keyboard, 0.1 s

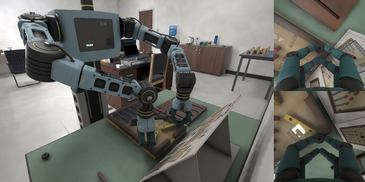R 26 412 409, 0 100 -1, 13 -1 -99, 20, tips 18 -18 130, 19 18 131, -19 7 127, -19 -6 127. L 199 415 540, 0 100 0, 96 0 -26, 20, tips 18 18 130, 19 -18 131, -19 -6 127, -19 6 127. Base. Camera 1256, -1 41 91, 100 2 0

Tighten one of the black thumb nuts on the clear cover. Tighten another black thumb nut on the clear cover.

R> d1 w4 e12 x15 L> a3 w3 e12 x16
